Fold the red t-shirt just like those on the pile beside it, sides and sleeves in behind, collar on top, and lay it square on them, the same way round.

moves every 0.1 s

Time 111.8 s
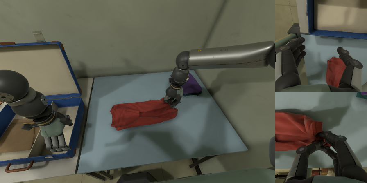C549 R548648356500600500598500517000t500499641i523500643m500516649r477496641e600540316 L421628298500600498487502599091t500556645i523447647m500446647r477446647e363532262 E493549

R491485498500501498500
R489485498
R488485497500500499500
R488485497500500498500
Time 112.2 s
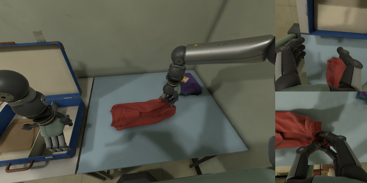C549 R543641355503600500599497517000t500500641i523499643m500516649r477496641e596537317 L421628298500600498487502599091t500556645i523447647m500446647r477446647e363532262 E493549

R487486497
R485486497500501498500
R485486497501501498500
R483486496501500498500
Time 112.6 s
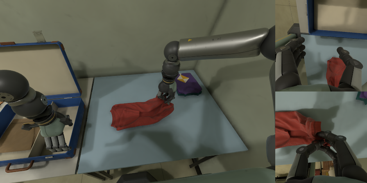C549 R536635354506600501599494516000t500500641i523499642m500516649r477496641e591533319 L421628298500600498487502599091t500556645i523447647m500446647r477446647e363532262 E493549

R482486496500500498500
R481487496500500498500
R479488496500500498500i500497499e476488505
R479489496500500498500e474482503
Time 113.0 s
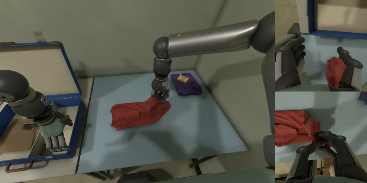C549 R527630353509600501598491516000t500500641i523499642m500516649r477496641e583529321 L421628298500600498487502599091t500556645i523447647m500446647r477446647e363532262 E493549

R479489497501500498500e473486503
R479492496501500498500e476494504
R479495495500500498500e475499505
R479497496500500498500e474498504
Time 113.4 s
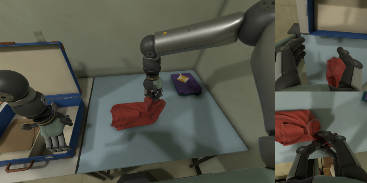C549 R518627351512599501598488516000t500500641i523498642m500516649r477496641e572525322 L421628298500600498487502599091t500556645i523447647m500446647r477446647e363532262 E493549

R480499496500500498500e471497503
R481500496500500497500e470493501
R480500496501500497500e469494500
R481500496501500497500
